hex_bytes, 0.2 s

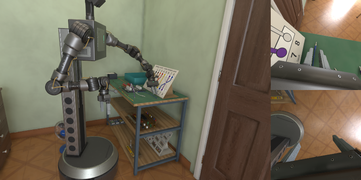R -189 461 1001, 10 98 -20, 52 -22 -82, 110. L 210 441 1422, 23 74 -63, -94 0 -35, 20. Base. Camera 1265, 1 28 96, 100 -5 0

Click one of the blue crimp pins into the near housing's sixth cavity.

80080080080080080000080F7EE8E780589280ADEC800800800
